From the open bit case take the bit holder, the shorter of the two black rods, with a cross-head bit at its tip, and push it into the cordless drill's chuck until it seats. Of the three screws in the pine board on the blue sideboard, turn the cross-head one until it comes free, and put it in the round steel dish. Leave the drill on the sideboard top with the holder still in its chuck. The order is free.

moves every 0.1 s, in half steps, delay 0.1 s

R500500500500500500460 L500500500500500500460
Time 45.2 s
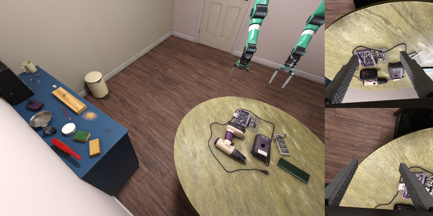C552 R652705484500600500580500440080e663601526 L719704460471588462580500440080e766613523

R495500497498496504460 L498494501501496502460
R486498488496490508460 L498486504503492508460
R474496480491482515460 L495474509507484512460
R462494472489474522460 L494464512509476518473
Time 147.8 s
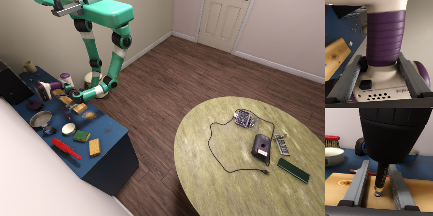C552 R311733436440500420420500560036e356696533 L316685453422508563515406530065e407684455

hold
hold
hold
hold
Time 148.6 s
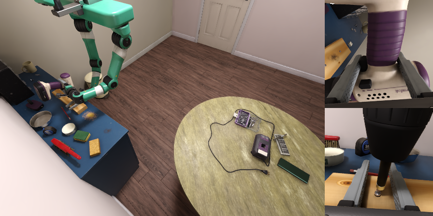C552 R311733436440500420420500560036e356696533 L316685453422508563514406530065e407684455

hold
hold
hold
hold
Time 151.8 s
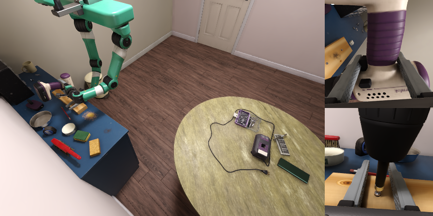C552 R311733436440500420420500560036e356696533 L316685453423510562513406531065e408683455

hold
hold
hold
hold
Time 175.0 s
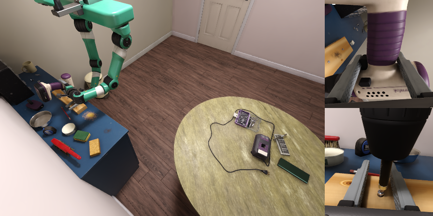C552 R311733435440500420420500560036e356696532 L318685451423511562512406531064e408684454

hold
hold
hold
hold
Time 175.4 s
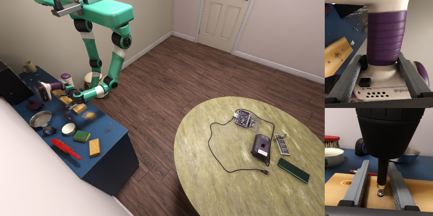C552 R311733435440500420420500560036e356696532 L318685452423510563513406531065e408684454

hold
hold
hold
hold
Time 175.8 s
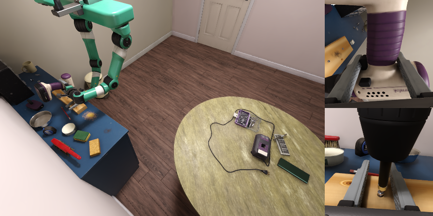C552 R311733436440500420420500560036e356696532 L318685451423510562513406531064e408684454

hold
hold
hold
hold
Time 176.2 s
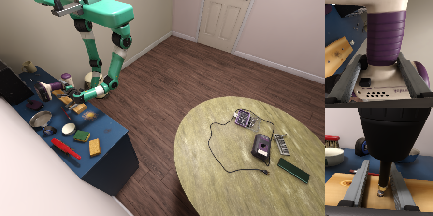C552 R311733436440500420420500560036e356696532 L318685451423510562513406531064e408684454

hold
hold
hold
hold
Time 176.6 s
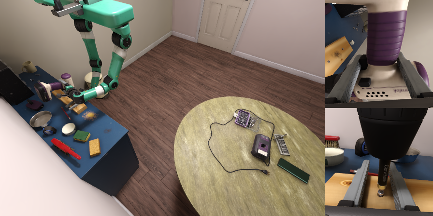C552 R311733436440500420420500560036e356696532 L318685451423510563512406531064e408684454

hold
hold
hold
hold
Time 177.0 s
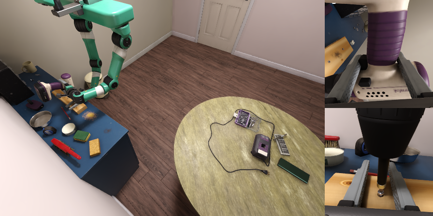C552 R311733436440500420420500560036e356696532 L318685452423511563512406531064e408684454

hold
hold
hold
hold
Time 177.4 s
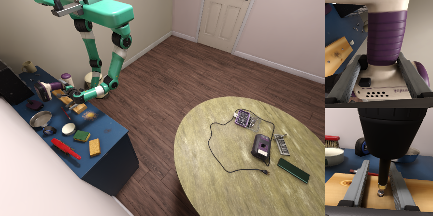C552 R311733436440500420420500560036e356696532 L318685452423510563512406531064e408684454

hold
hold
hold
hold
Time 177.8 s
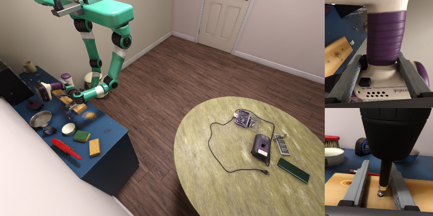C552 R311733436440500420420500560036e356696532 L318685451423511562512406531064e408684454

hold
hold
hold
hold
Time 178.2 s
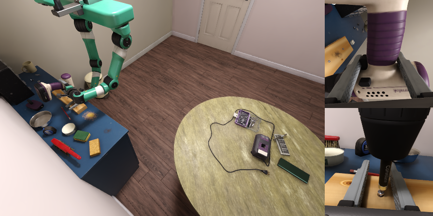C552 R311733436440500420420500560036e356696532 L318685451423511563512406531065e408684454

hold
hold
hold
hold
